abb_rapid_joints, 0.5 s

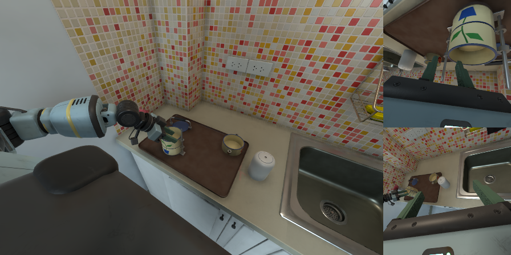R joints 37 99 27 141 103 -62 -128, 362 -269 1271, 73 36 -58, 28 -93 -24, 110. L joints 47 83 -41 123 79 -42 0, 457 337 962, 52 -40 -76, 61 79 0, 40. Torso joints 466. Base. Head 32 42. Camera 145 45 1391, 63 40 -67, 53 -85 0
T_ROB_R: MoveAbsJ [36.8,99.1,26.6,141.4,102.7,-62.4,-127.6], vmax, fine, tool0;
T_ROB_R: g_MoveTo 110.0;
T_ROB_L: MoveAbsJ [47.0,83.3,-40.9,122.5,78.6,-41.7,-0.5], vmax, fine, tool0;
T_ROB_L: g_MoveTo 39.8;
Set_torso [465.9];
Set_base [0.0,0.0,0.0];
Set_head [32.2,41.9];

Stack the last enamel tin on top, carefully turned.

T_ROB_R: MoveAbsJ [36.6,99.0,26.3,141.4,102.4,-62.2,-127.6], vmax, fine, tool0;
T_ROB_L: MoveAbsJ [62.8,68.9,-40.4,124.2,73.3,-62.7,11.0], vmax, fine, tool0;
Set_torso [467.0];
Set_head [32.1,41.9];
